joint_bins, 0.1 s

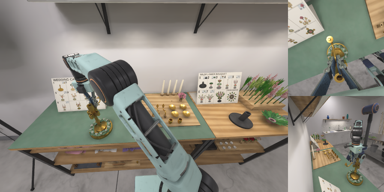R joints -48 43 -5 59 3 78 51, 468 437 230, 1 0 -100, -13 -99 0, 7. Torso joints 390. Base. Camera 4 131 676, 77 -3 -64, -4 -100 0

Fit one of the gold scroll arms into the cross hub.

128 128 128 127 128 129 129 48 128 128 128 128
